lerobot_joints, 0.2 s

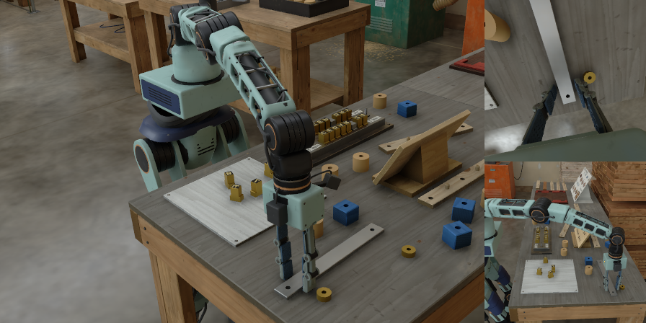R joints 25 76 13 32 -14 69 -111, 698 -266 18, 6 -2 -100, 100 5 6, 45. Torso joints 400. Base. Camera 1311 -836 704, -70 53 -47, 63 77 -7
{"j1.pos": 25.2, "j2.pos": 76.1, "j3.pos": 13.0, "j4.pos": 32.1, "j5.pos": -13.6, "j6.pos": 69.0, "j7.pos": -110.6, "grip.pos": 33, "t1.pos": 400.1, "forward.pos": 0.0, "left.pos": 0.0, "turn_left.pos": 0.0}

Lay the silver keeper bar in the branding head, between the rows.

{"j1.pos": 25.2, "j2.pos": 76.1, "j3.pos": 13.0, "j4.pos": 32.3, "j5.pos": -13.6, "j6.pos": 68.8, "j7.pos": -110.5, "grip.pos": 33, "t1.pos": 400.1, "forward.pos": -0.1, "left.pos": -0.1, "turn_left.pos": 0.0}
